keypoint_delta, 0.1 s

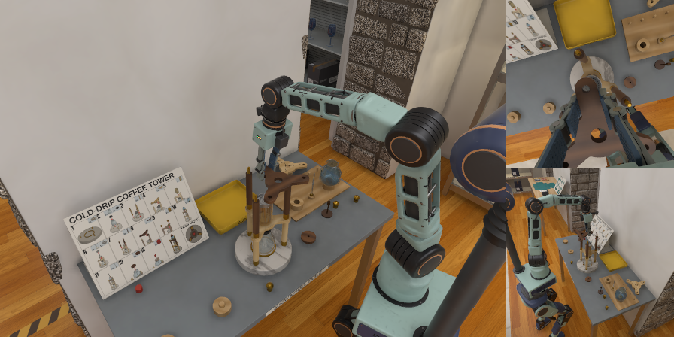R 37 690 863, -9 99 11, 78 0 63, 33. Base. Camera 1846, 0 62 78, 100 1 0

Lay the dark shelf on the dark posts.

R474503529512500505496500492 B500500500
